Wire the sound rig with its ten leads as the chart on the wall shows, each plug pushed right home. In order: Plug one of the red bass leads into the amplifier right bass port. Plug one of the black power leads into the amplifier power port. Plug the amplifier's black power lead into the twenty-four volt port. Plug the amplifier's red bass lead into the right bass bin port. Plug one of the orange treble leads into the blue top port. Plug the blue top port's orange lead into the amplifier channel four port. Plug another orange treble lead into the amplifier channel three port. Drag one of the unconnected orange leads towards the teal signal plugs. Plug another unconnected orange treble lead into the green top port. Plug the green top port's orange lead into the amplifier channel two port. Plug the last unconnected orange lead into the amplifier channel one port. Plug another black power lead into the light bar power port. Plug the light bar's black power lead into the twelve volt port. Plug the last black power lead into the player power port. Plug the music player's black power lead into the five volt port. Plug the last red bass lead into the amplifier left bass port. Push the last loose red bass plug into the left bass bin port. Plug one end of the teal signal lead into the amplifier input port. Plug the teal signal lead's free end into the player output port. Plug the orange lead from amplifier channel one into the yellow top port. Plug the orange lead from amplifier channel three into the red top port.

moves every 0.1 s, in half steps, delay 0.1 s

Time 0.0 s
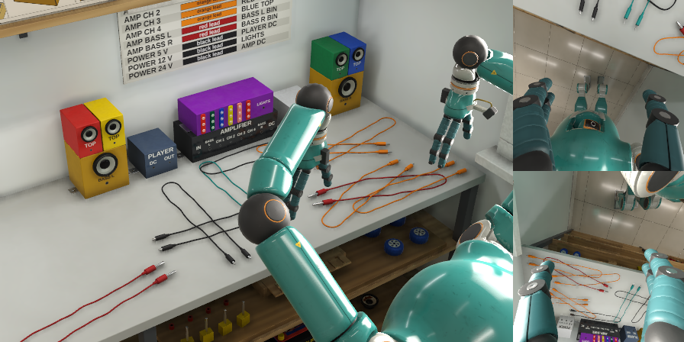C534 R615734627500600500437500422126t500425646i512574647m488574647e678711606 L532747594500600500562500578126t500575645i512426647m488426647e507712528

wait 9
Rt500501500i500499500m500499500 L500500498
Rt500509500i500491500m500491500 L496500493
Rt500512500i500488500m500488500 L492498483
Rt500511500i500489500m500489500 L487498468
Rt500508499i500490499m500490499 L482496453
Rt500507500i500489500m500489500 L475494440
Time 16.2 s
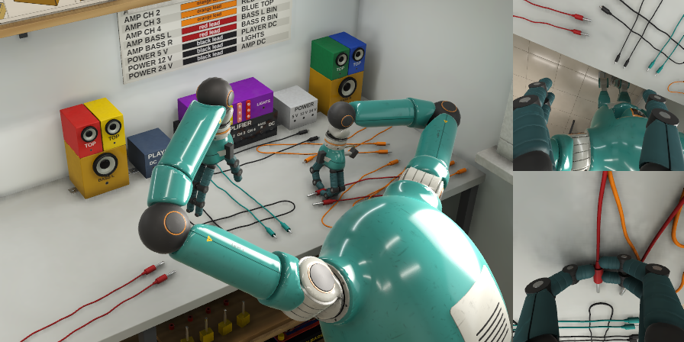C534 R550808682485598490553500415005t500487629i512509629m488511630e630762706 L482743592500600500559500581126t500575645i512426647m488426647e462718528

hold
hold
hold
hold
hold
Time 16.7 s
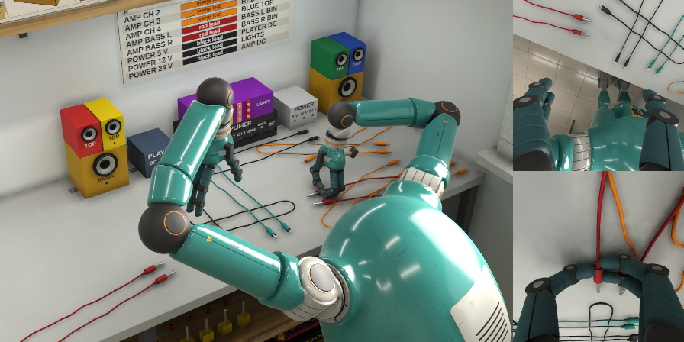C534 R550808682485598490553500415005t500487629i512509629m488511630e630762706 L482743592500600500559500581126t500575645i512426647m488426647e462718528

hold
hold
hold
hold
R500470500
R498442500500502500500
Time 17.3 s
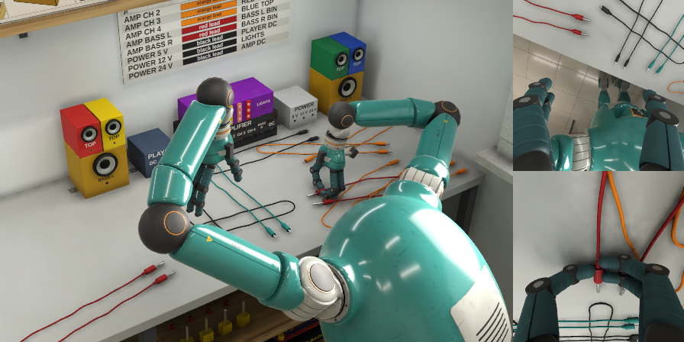C534 R550807682486598490554499416005t500487629i512509629m488511630e630762706 L482743592500600500559500581126t500575645i512426647m488426647e462718528

R494438510500512500500
R490446519500520500500
R487450523500524500500e497446488
R483456532500534500500e486480501
R470472552500554500500
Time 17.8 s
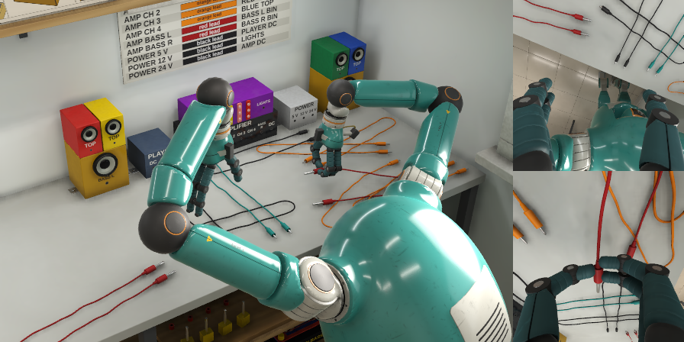C534 R547790687484598494536500407005t500487629i512509629m488511631e628749704 L482743592500600500559500581126t500575645i512426647m488426647e462718528

R461486566500570500500
R458492571500578500500
R458494571502578500500
R458494571502576500500e444520516
R457496573500576500500e449504511
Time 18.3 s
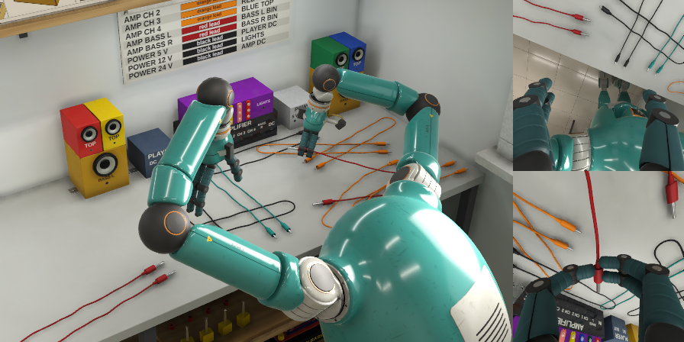C534 R537788704484599504474500403005t500487629i512509629m488511631e617758710 L482743592500600500559500581126t500575645i512426647m488426647e462718528

R455496575500578502500e449496509 Le502496498
R453506576502572500500e448494505 Le502500500
R447526583502558500500e442508508
R448542581500538502500e448518505
R461556564500518502500
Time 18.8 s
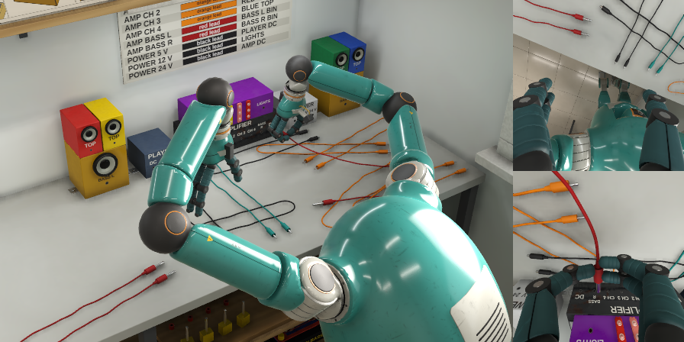C534 R523792727491599512421500439005t500487629i512509629m488511631e599760712 L482743592500600500559500581126t500575645i512426647m488426647e462717528

R474554542
R485540524502500502500
R492524512
R497510505
hold
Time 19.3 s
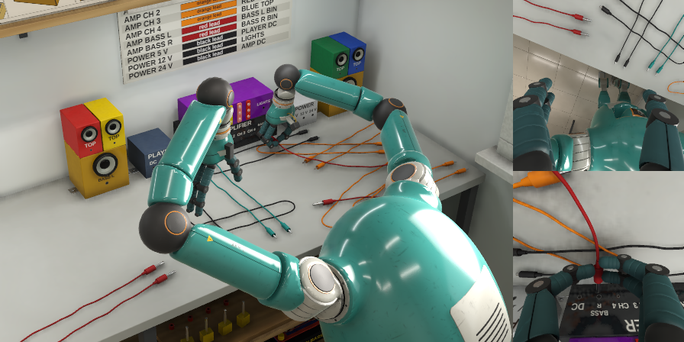C534 R519802734491599513419500441005t500487629i512509629m488511631e596764713 L482743592500600500559500581126t500575645i512426647m488426647e462718528

hold
R498500500
R495500505
R493498508
R494498510502500502500
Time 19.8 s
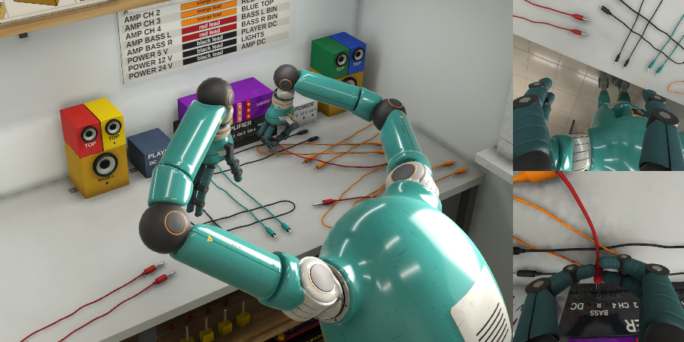C534 R518801735490599514419500441005t500487629i512509629m488511631e595764713 L482743592500600500559500581126t500575645i512426647m488426647e462718528

R494500510
R494504510
R493506508
R495504507
R495500507
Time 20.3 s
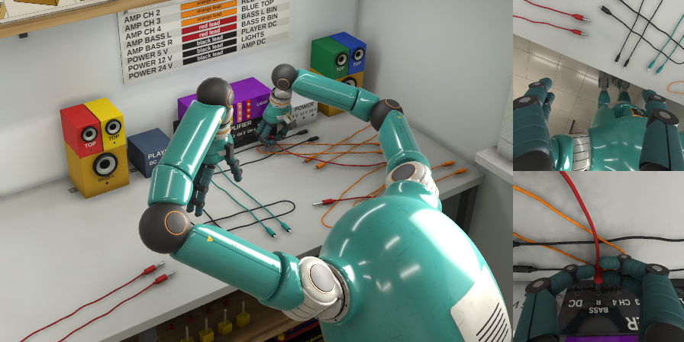C534 R517802737490598515419500441005t500487629i512509629m488511631e593765713 L482743592500600500559500581126t500575645i512426647m488426647e462718528

R497498507
R498498502
hold
hold
hold
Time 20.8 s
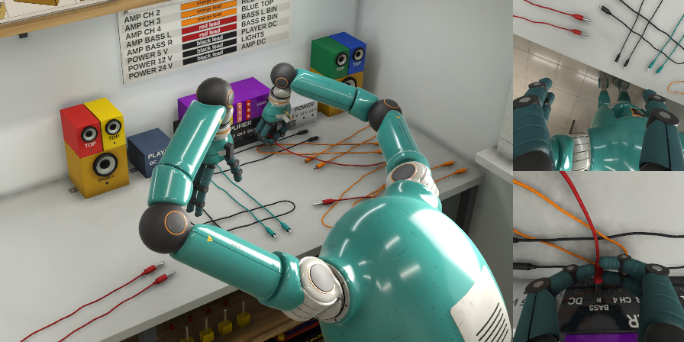C534 R516802738490598515419500441005t500487629i512509629m488511631e592765713 L482743592500600500559500581126t500575645i512426647m488426647e462718528

hold
hold
hold
hold
R498500502
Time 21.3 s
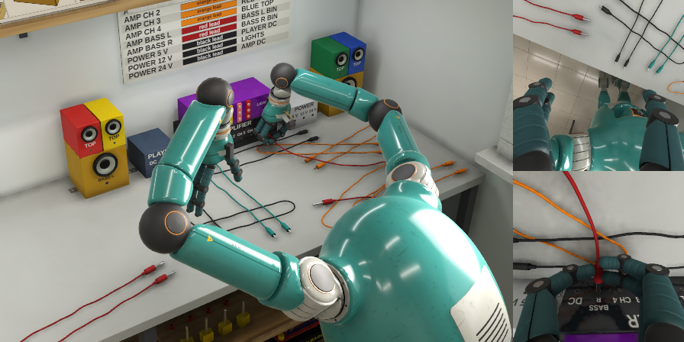C534 R516802738490598515419500441005t500487629i512509629m488511631e592765713 L482743592500600500559500581126t500575645i512426647m488426647e462718528

R497500505
R495500507
R494500510
R492498510
R492498510
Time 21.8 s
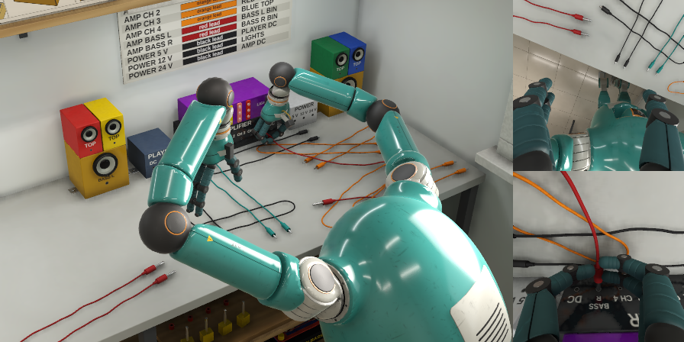C534 R515802739490598514419500441005t500487629i512509629m488511631e591765712 L482743592500600500559500581126t500575645i512426647m488426647e462718528

R494498510
R494498511
R492500512
R491500514
R491498514502500502500
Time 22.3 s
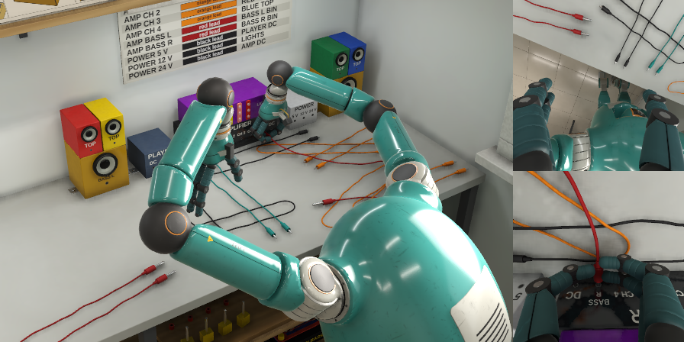C534 R514802741490598514419500441005t500487629i512509629m488511631e589765712 L482743592500600500559500581126t500575645i512426647m488426647e462718528

R490498512
R491498514505500503500
R490498519
R488498519503500503500
R489498517503500503500
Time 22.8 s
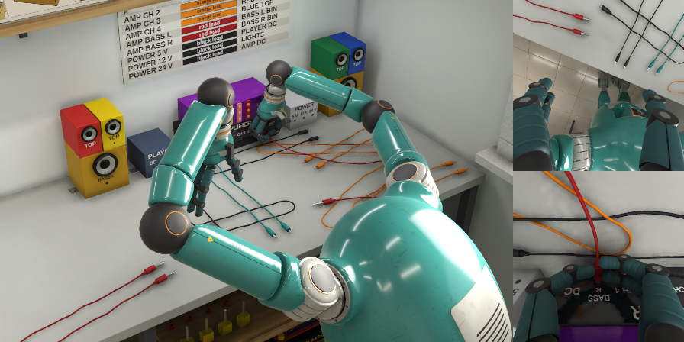C534 R512802744489598516420501441005t500487629i512509629m488511631e588765712 L482743592500600500559500581126t500575645i512426647m488426647e462718528

R491496514
R492496512502500502500
R494496510
hold
hold
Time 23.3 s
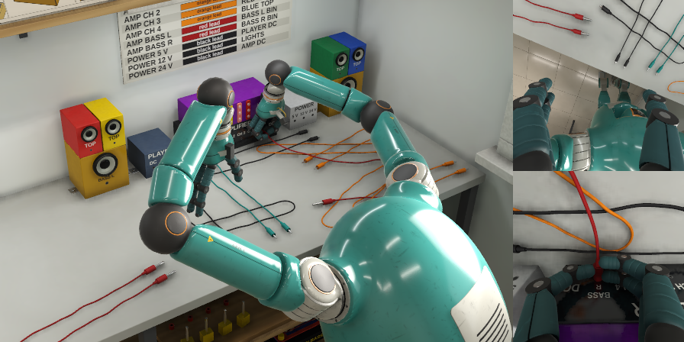C534 R512802745488598517420501441005t500487629i512509629m488511631e587765712 L482743591500600500559500581126t500575645i512426647m488426647e462718528

hold
hold
hold
hold
hold
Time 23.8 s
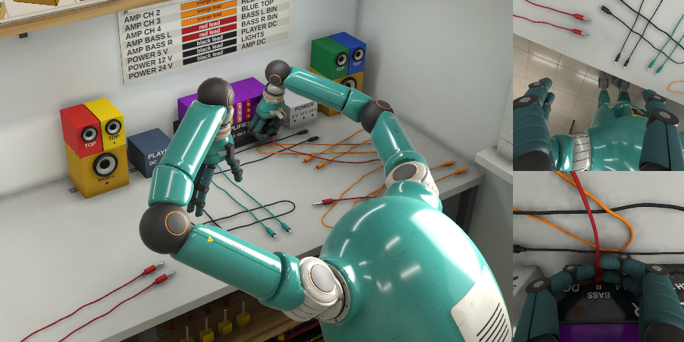C534 R512802745488598517420501441005t500487629i512509629m488511631e587765712 L482743592500600500559500581126t500575645i512426647m488426647e462718528

R498496502t500514491i500490495m500487493
R502496498t500509494i500495497m500492495
Rt500501498i500503500m500500498
Rt500496500i500508501m500505499
Rt500495500i500508501m500506499
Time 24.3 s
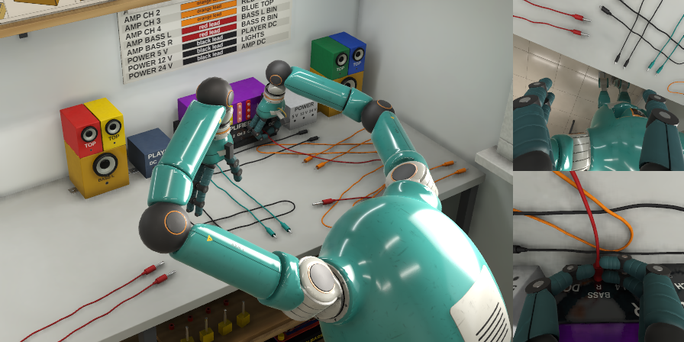C534 R512802745488598518419501441007t500487629i512510629m488512631e588765712 L482743592500600500559500581126t500575645i512426647m488426647e462718528

Rt500495500
Rt500498500
Rm500501500
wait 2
R503480495
R508458488
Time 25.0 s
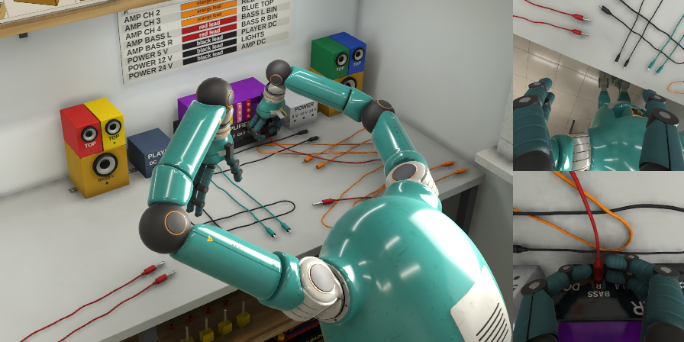C534 R512802744488598518420501441017t500482629i512517630m488517630e588765712 L482743592500600500559500581126t500575645i512426647m488426647e462718528

R520444471
R529442457498500498500t500499500
R538446447495500497500e531470501
R538454440495500497500i500501500m500501500e536466498
R535464445e534464497
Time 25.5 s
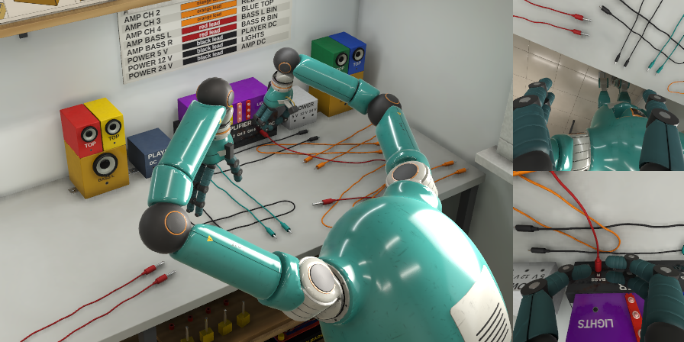C534 R518788736488598517419500441018t500482629i512517630m488517630e593759712 L482743592500600500559500581126t500575645i512426647m488426647e462718528

R529470457496500499500e528468496
R520482471e516480497
R511488483498500498500
R507496492
hold
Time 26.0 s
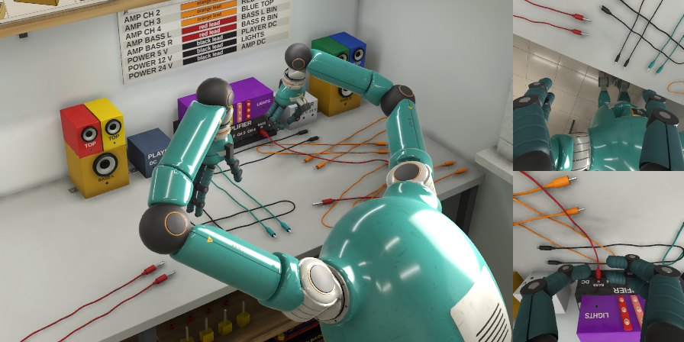C534 R524781725489598515419500441019t500481629i512518630m488518630e600753711 L482743592500600500559500581126t500575645i512426647m488426647e462718528

hold
hold
B499498505
B497494519
B493488537
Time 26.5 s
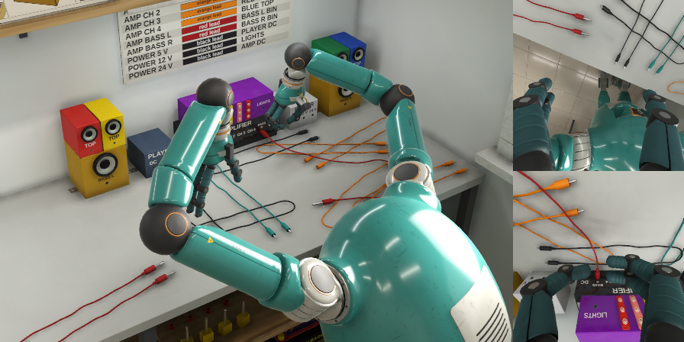C534 R523780725489598514420500440019t500481629i512518630m488518630e599753712 L482743591500600500558500582126t500575645i512426647m488426647e463718528

B491484549
B491483551
B493486543
B496492525
hold
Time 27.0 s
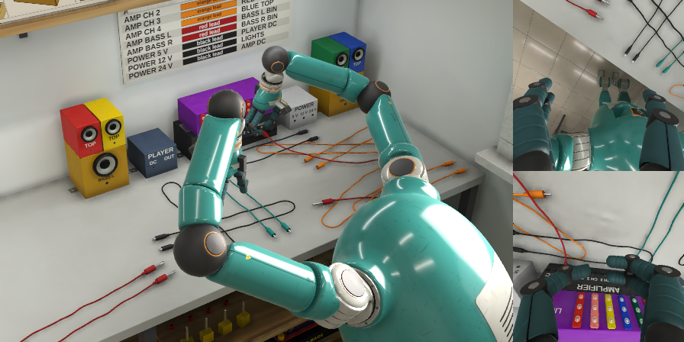C534 R507781717487598512431500427019t500481629i512518630m488518630e584753716 L488743578500600500544500590126t500575645i512426647m488426647e479718513

hold
hold
R500500500
hold
hold
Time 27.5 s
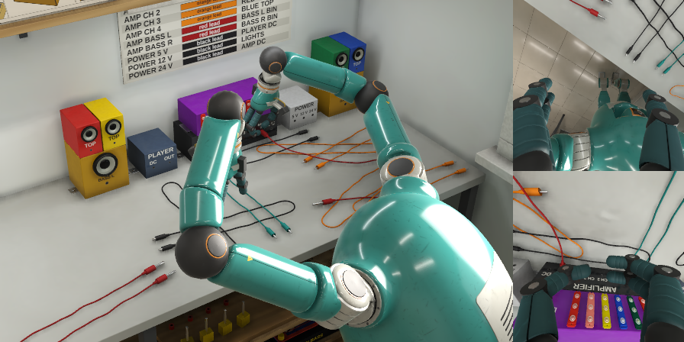C534 R506780717487598512431500427019t500481629i512518630m488518630e583753717 L488743578500600500543500590126t500575645i512426647m488426647e480718512

hold
R515502511500518500500
R529506522500538500500
R544510533500556500500
R554512539498568500500
R556510543498572500500
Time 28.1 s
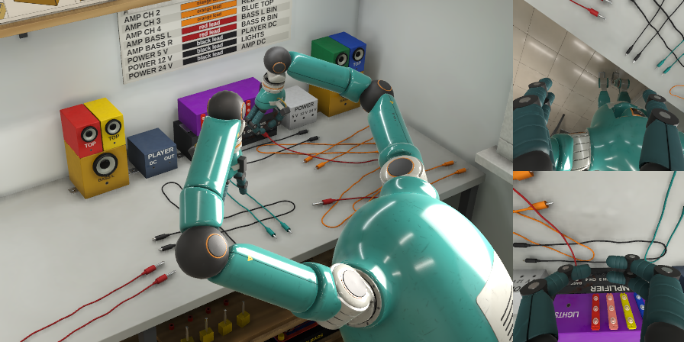C534 R512782721490598515415500447019t500481629i512518630m488518630e587752717 L488743578500600500543500590126t500575645i512426647m488426647e480718512

R556510543500572498500
R556512543500572498500
R555512543500572500500
R555510545500572500500
R557512545498572500500
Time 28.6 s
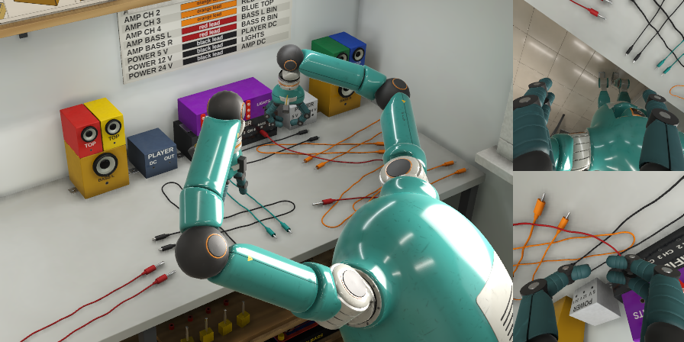C534 R529785735503598517402500519019t500481629i512518630m488518630e599750717 L488743578500600500543500590126t500575645i512426647m488426647e480718512

R556512543498572500500
R555510543500570500500
R547510539500562500500
R537508531500550500500
R525506519500532498500
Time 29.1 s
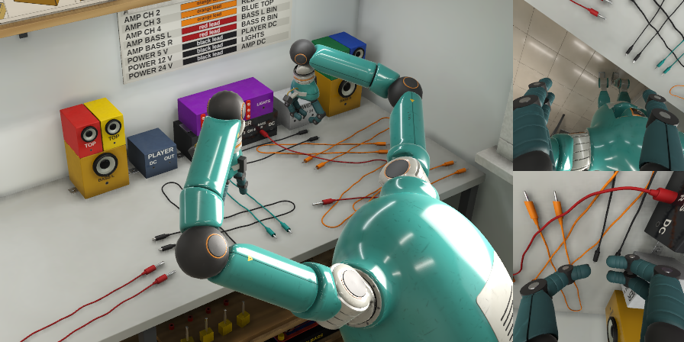C534 R543788745512599512429500571019t500481629i512518630m488518630e605749716 L488743578500600500543500590126t500575645i512426647m488426647e480718512

R515502511500518500500
R507500505500508500500
hold
hold
R500528500500506500500
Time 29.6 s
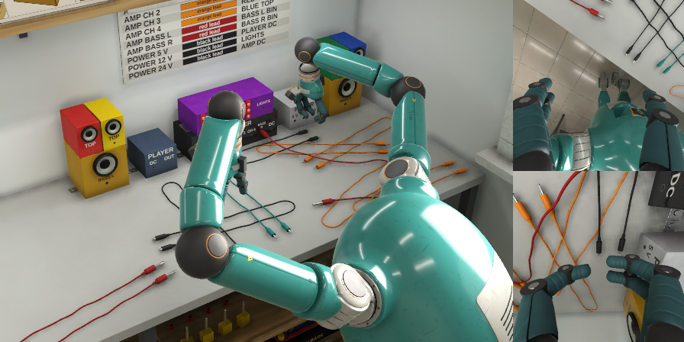C534 R547788748514599510442500582019t500481629i512518630m488518630e607749716 L488743578500600500543500590126t500575645i512426647m488426647e480718512

R500554502500510500500
R502564502500510500500
R502562500500510500500
R500554500
R498542500
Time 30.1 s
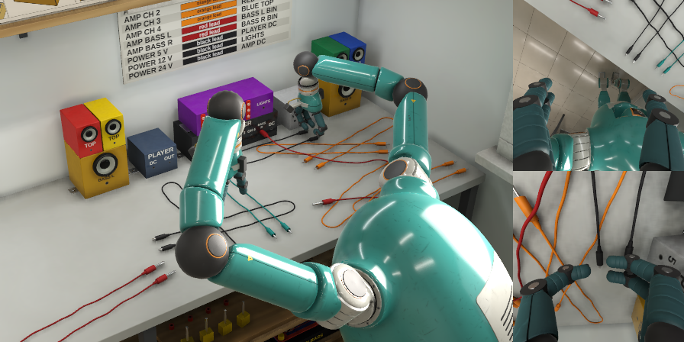C534 R547801748515598509449500586019t500481629i512518630m488518630e608750716 L488743578500600500543500590126t500575645i512426647m488426647e480718512

R500526500
R500514500
R500506500
hold
R500502500500502500500
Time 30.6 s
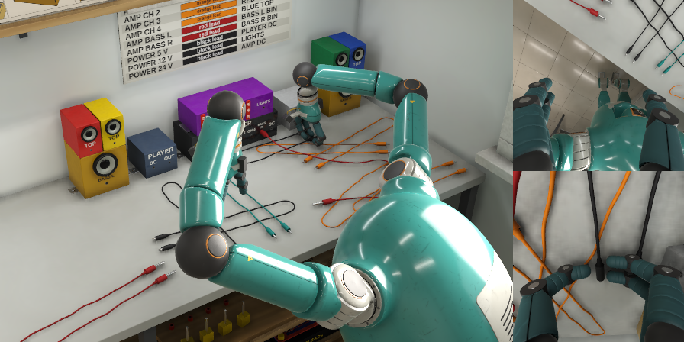C534 R547808748515598509449500586019t500481629i512518630m488518630e609751716 L488743578500600500543500590126t500575645i512426647m488426647e480718512

Rt500499501
hold
hold
hold
hold
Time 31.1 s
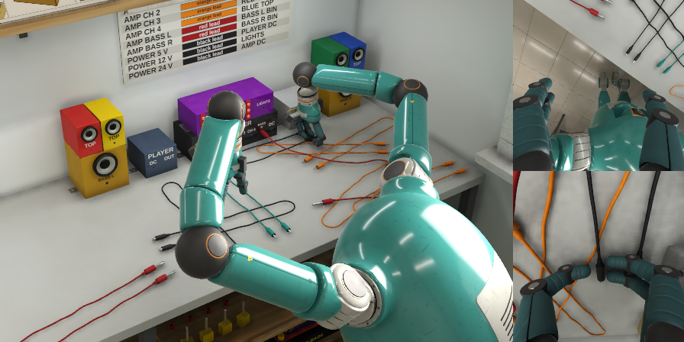C534 R547808748515598509450500587019t500481629i512518630m488518630e609751716 L488743578500600500543500590126t500575645i512426647m488426647e480718512

hold
hold
hold
hold
Rt500504501i500495500m500495500
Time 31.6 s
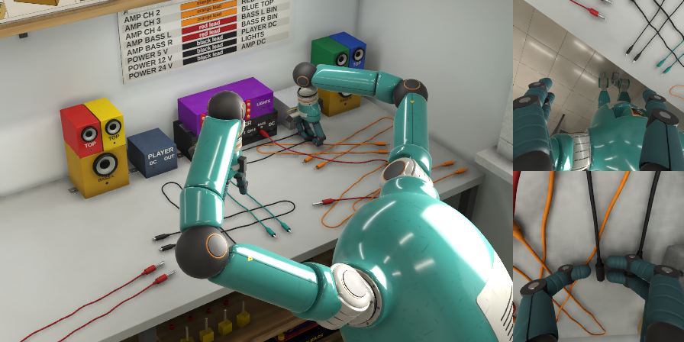C534 R547808748515598508450500587019t500481629i512518630m488518630e609751716 L488743578500600500543500590126t500575645i512426647m488426647e480718512

R498502498
Rt500504500
R496502501t500499500i500495500m500495500
Ri500495500m500495500
Ri500495500m500495500
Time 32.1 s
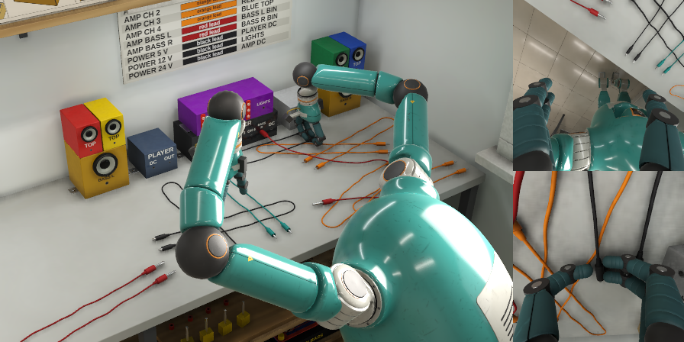C534 R547808748515598508450500587012t500484629i512513630m488513630e608751716 L488743578500600500543500590126t500575645i512426647m488426647e480718512

R498500500i500495500m500495500
Ri500495500m500495500
Ri500495500m500495500
Ri500495500m500499500
Ri500495500m500501500
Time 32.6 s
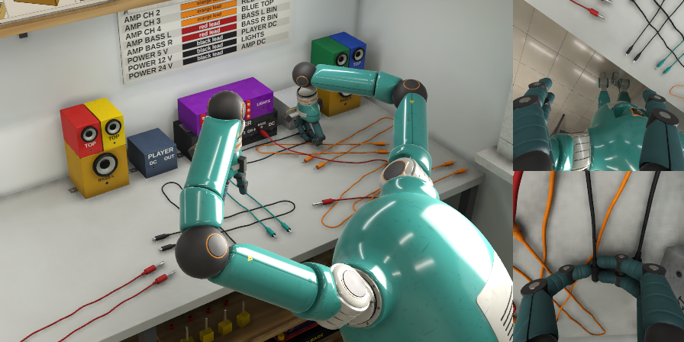C534 R547808748515598509450500587006t500482629i512506631m488506631e608751716 L488743578500600500543500590126t500575645i512426647m488426647e480718512

Rt500506498i500498498m500497498
Ri500498498
Rt500506498
Rm500496498
Rt500506498i500497498m500495498
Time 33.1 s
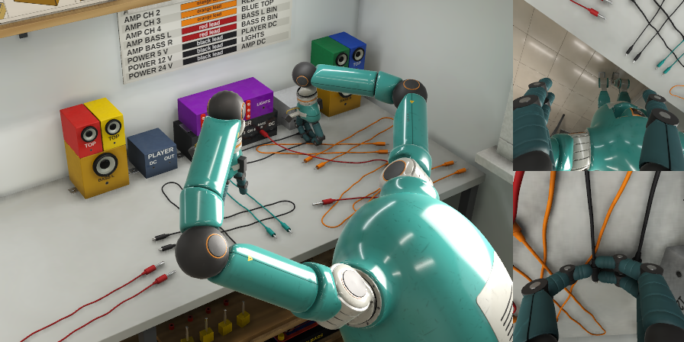C534 R547808748515598509450500587004t500484629i512504631m488506631e608751716 L488743578500600500543500590126t500575645i512426647m488426647e480718512

hold
Rt500507497i500496497m500494497
hold
Rt500508496i500495497m500493496
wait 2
Rt500509495i500494496m500491495
hold
Rt500510495i500493496
hold
Rt500511494i500492496m500490495
hold
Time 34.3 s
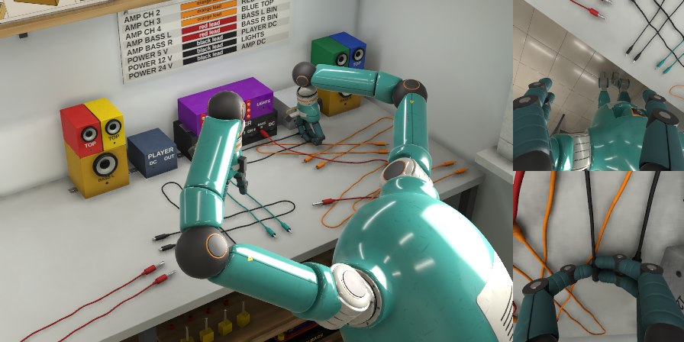C534 R547807748515598509450500587004t500484630i512504631m488507631e608751716 L488743578500600500543500590126t500575645i512426647m488426647e480718512

Rt500508496i500498497m500496496
Rt500501498i500508499m500505498
Rt500497500i500514500m500511499
Rt500495501i500514501m500511500
Rt500496501i500509501
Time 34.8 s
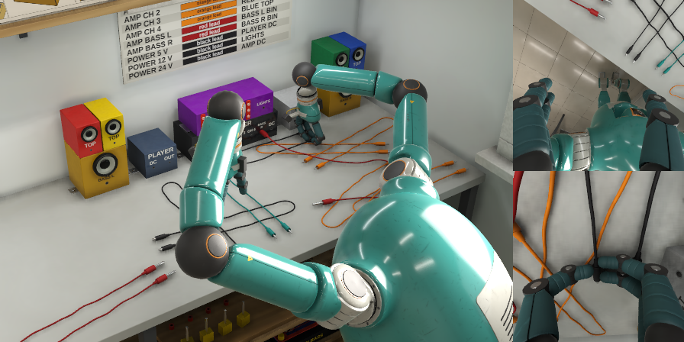C534 R547808748515598509450500587012t500484629i512513630m488513630e608751716 L488743578500600500543500590126t500575645i512426647m488426647e480718512

Ri500503500m500503500
Rt500498501
R500494500
R500468500
R500444500
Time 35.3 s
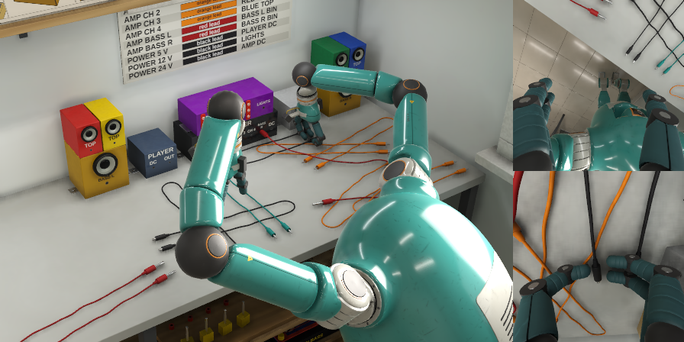C534 R547806748515598508450500587020t500480630i512518631m488518630e608751716 L488743578500600500543500590126t500575645i512426647m488426647e480718512

R502432500t500500499
R502438500t500501499
R500464500
hold
R500500500
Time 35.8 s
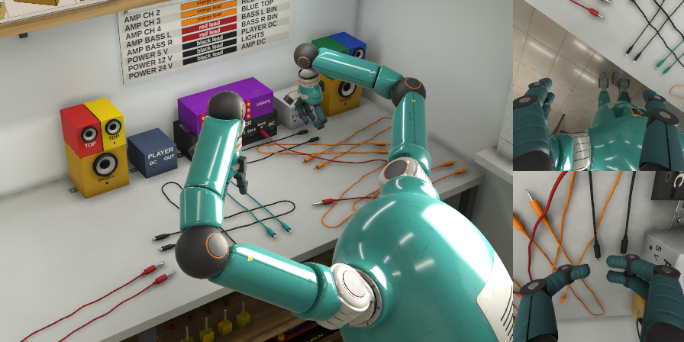C534 R547793748515599508450500587020t500481629i512518631m488518630e607750716 L488743578500600500543500590126t500575645i512426647m488426647e480718512

hold
R500508500502498500500
R498542498502494500500
R500568498500492500500
R500564500
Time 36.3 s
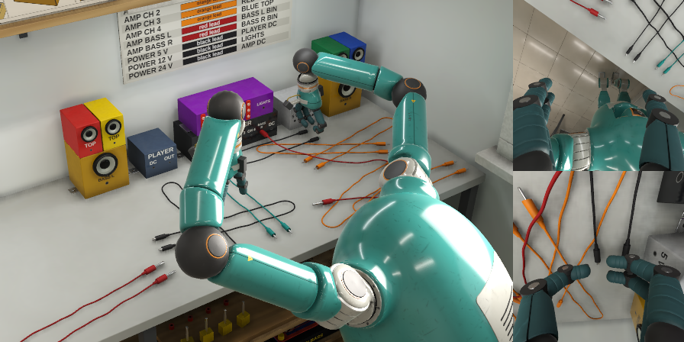C534 R547799748515598510448500585020t500481629i512518631m488518630e608750716 L488743578500600500543500590126t500575645i512426647m488426647e480718512

R500544500
R498526500
R500514500
R500506500
hold
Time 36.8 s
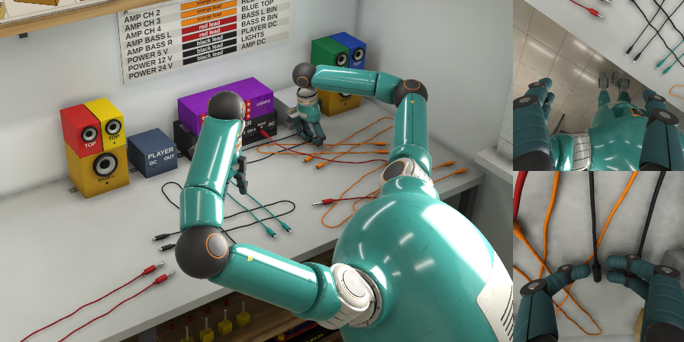C534 R547808748515598510447500585019t500481629i512518631m488518630e609751716 L488743578500600500543500590126t500575645i512426647m488426647e480718512

hold
R500502500
R500504500t500499501
R500506500
R500500500
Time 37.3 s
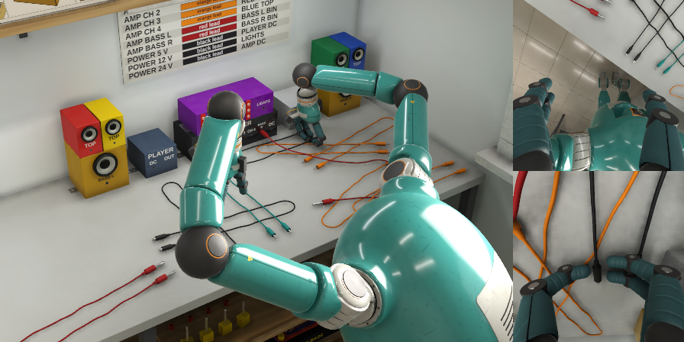C534 R547808748515598510447500585019t500481629i512518630m488518630e609751716 L488743578500600500543500590126t500575645i512426647m488426647e480718512

hold
hold
Rt500499501
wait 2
Rt500503501i500497500m500497500
Rt500504500i500495500m500495500
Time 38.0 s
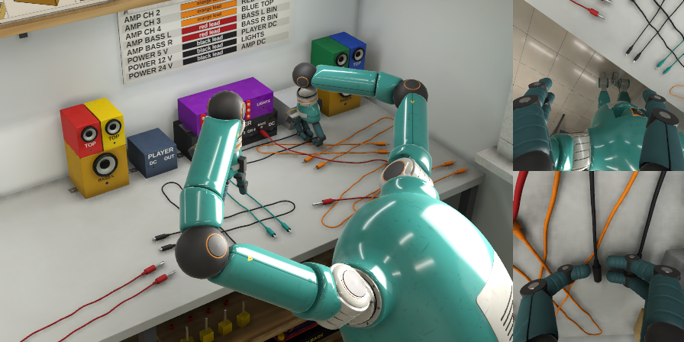C534 R547808748515598510447500585019t500481629i512518631m488518630e609751716 L488743578500600500543500590126t500575645i512426647m488426647e480718512

R502502502t500504500i500495500
Rt500504500i500495500m500495500
Rt500504500i500495500m500495500
Rt500499500i500495500m500495500
Rt500498500i500495500m500495500
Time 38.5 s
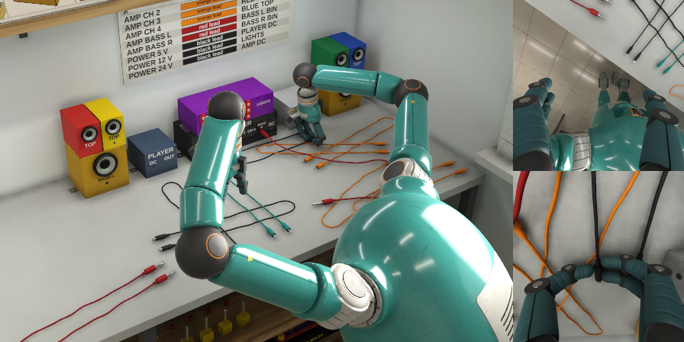C534 R547808747515598509447500585008t500485630i512511631m488511630e609751716 L488743578500600500543500590126t500575645i512426647m488426647e480718512

Ri500495500m500495500
R500500502i500495500m500498500
Ri500495500m500501500
Rt500503499i500498499m500498499
Rt500506498i500498498m500496498
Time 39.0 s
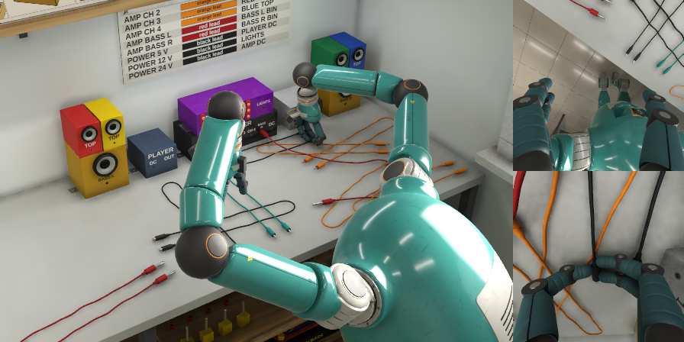C534 R547808748515598510447500585006t500483629i512505631m488508631e609751716 L488743578500600500543500590126t500575645i512426647m488426647e480718512

Ri500498498
Rt500506498i500497498m500495498
Rt500507497i500496497
Ri500495497m500494497
Rt500508496m500493497
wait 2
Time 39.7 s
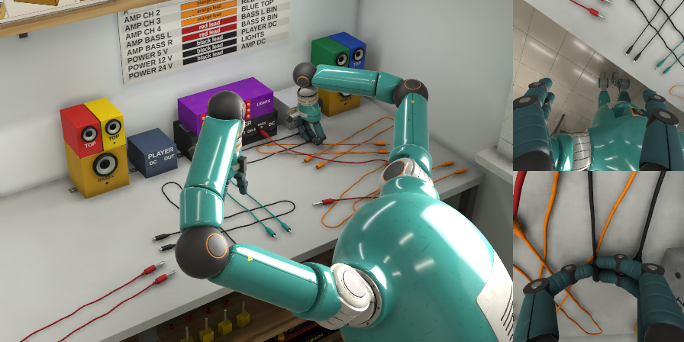C534 R547807748515598510447500585004t500485630i512505630m488508631e609751716 L488743578500600500543500590126t500575645i512426647m488426647e480718512

Rt500509495i500494496m500492495
hold
Rt500510494i500493496m500491495
hold
hold
Rt500512493i500492495m500490494
